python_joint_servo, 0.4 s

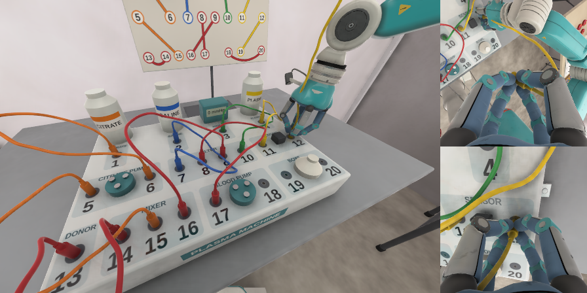R joints 74 49 -88 89 -86 62 -15, 478 -192 855, -4 17 -98, -40 -91 -14, 6, tips 0 -10 120, 10 0 120, 0 10 120, -9 0 120. L joints 109 37 -80 93 -58 52 29, 414 -87 1171, 0 -61 -79, 70 -56 43, 5, tips 0 14 122, 6 0 122, 0 -4 122, -14 0 122. Torso joints 475. Base. Head 0 41. Camera 158 0 1077, 76 0 -66, 0 -100 0
right.servo_j([1.296, 0.849, -1.536, 1.546, -1.497, 1.084, -0.258])
right.gripper.move(0.006)
right.move_thumb(0.000, -0.010, 0.120)
right.move_index(0.010, 0.000, 0.120)
right.move_middle(0.000, 0.010, 0.120)
right.move_ring(-0.009, 0.000, 0.120)
left.servo_j([1.908, 0.646, -1.393, 1.619, -1.004, 0.901, 0.503])
left.gripper.move(0.005)
left.move_thumb(0.000, 0.014, 0.122)
left.move_index(0.006, 0.000, 0.122)
left.move_middle(0.000, -0.004, 0.122)
left.move_ring(-0.014, 0.000, 0.122)
torso.move(0.475)
base.move(0.000, 0.000, 0.000)
head.move(0.001, 0.716)

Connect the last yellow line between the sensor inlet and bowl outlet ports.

right.servo_j([1.294, 0.846, -1.537, 1.547, -1.495, 1.084, -0.256])
right.gripper.move(0.000)
right.move_thumb(0.000, 0.021, 0.091)
right.move_index(-0.030, 0.000, 0.073)
right.move_middle(0.000, -0.030, 0.072)
right.move_ring(0.031, 0.000, 0.073)
left.servo_j([1.908, 0.646, -1.392, 1.617, -1.003, 0.903, 0.502])
left.gripper.move(0.000)
left.move_thumb(0.001, 0.001, 0.114)
left.move_index(-0.013, 0.000, 0.109)
left.move_middle(0.000, 0.014, 0.109)
left.move_ring(0.002, 0.005, 0.113)
